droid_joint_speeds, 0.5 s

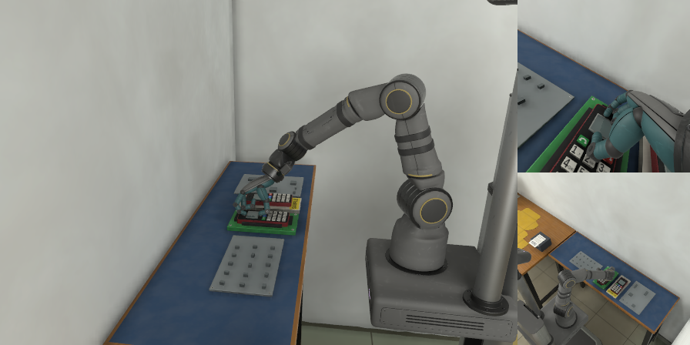R joints -15 10 -33 118 60 39 -54, 484 -8 23, -5 38 -92, 100 3 -4, 19, tips 13 16 91, 14 59 91, 5 37 58. Torso joints 401. Base. Camera 277 1026 538, 17 -92 -35, -98 -18 0

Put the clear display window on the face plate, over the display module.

[-0.01, -0.03, -0.01, -0.02, -0.07, 0.02, 0.07, 0.74, 0.000, 0.003, 0.000, -0.002, 0.004, 0.001, 0.000, 0.000, 0.002, 0.000, 0.000, 0.000, 0.000]
